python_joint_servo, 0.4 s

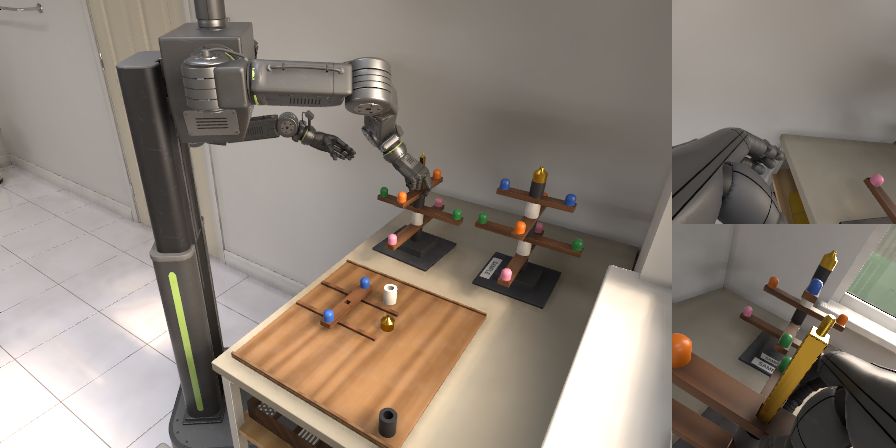R joints 91 5 -125 88 52 -72 148, 554 1 193, 18 20 -96, 74 -67 0, 25, tips 13 19 105, 20 57 105, 5 57 105, -8 36 47, -18 35 43. L joints -40 15 13 135 21 -36 76, 370 260 200, 61 -61 -51, -63 -76 16, 81, tips 13 10 103, 18 -89 104, 3 -90 105, -11 -90 102, -24 -88 86. Torso joints 877. Base. Camera 257 -1151 742, 5 87 -49, 100 -6 -1
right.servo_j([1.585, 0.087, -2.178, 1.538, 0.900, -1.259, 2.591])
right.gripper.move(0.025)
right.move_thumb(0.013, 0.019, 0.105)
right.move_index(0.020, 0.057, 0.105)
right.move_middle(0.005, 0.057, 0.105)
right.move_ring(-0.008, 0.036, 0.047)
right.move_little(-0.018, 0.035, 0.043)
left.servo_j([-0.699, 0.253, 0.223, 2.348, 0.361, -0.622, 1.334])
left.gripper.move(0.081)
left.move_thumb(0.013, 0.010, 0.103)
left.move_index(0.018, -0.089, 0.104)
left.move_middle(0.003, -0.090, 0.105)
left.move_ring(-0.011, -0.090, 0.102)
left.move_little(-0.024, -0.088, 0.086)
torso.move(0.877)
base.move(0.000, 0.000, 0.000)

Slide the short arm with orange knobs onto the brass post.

right.servo_j([1.593, 0.098, -2.178, 1.555, 0.897, -1.258, 2.588])
right.gripper.move(0.033)
right.move_thumb(0.013, 0.013, 0.104)
right.move_index(0.020, 0.064, 0.105)
right.move_middle(0.005, 0.064, 0.105)
right.move_ring(-0.008, 0.035, 0.048)
right.move_little(-0.018, 0.035, 0.044)
